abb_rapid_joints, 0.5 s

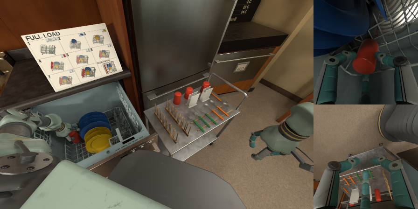R joints 81 61 -84 123 -131 110 116, 402 -289 440, 0 0 -100, 0 100 0, 34, tips 0 -25 146, 22 12 146, -21 12 147. L joints 39 68 -108 41 148 -27 6, 275 745 136, 15 19 -97, -62 -75 -24, 49, tips 0 31 146, 28 -17 146, -29 -17 146. Torso joints 358. Base. Head 20 48. Camera 98 27 916, 63 23 -74, 34 -94 0
T_ROB_R: MoveAbsJ [80.7,61.0,-83.9,123.2,-130.6,110.1,116.1], vmax, fine, tool0;
T_ROB_R: g_MoveTo 33.7;
T_ROB_R: Set_thumb [0.0,-25.2,146.4];
T_ROB_R: Set_index [21.6,12.4,146.4];
T_ROB_R: Set_middle [-21.3,12.1,146.9];
T_ROB_L: MoveAbsJ [38.6,68.1,-107.7,41.0,148.3,-26.7,6.4], vmax, fine, tool0;
T_ROB_L: g_MoveTo 49.1;
T_ROB_L: Set_thumb [0.0,31.3,146.5];
T_ROB_L: Set_index [28.1,-16.8,145.8];
T_ROB_L: Set_middle [-29.0,-16.9,145.9];
Set_torso [357.6];
Set_base [0.0,0.0,0.0];
Set_head [20.0,47.9];

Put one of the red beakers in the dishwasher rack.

T_ROB_R: MoveAbsJ [80.7,61.0,-83.9,123.3,-130.6,110.1,116.1], vmax, fine, tool0;
T_ROB_R: g_MoveTo 34.2;
T_ROB_R: Set_index [21.7,12.7,147.0];
T_ROB_R: Set_middle [-21.7,12.2,147.0];
T_ROB_L: MoveAbsJ [38.6,68.2,-107.6,40.9,148.3,-26.9,6.4], vmax, fine, tool0;
T_ROB_L: g_MoveTo 58.5;
T_ROB_L: Set_thumb [0.0,36.4,146.8];
T_ROB_L: Set_index [31.6,-18.8,146.2];
T_ROB_L: Set_middle [-32.3,-18.9,146.3];
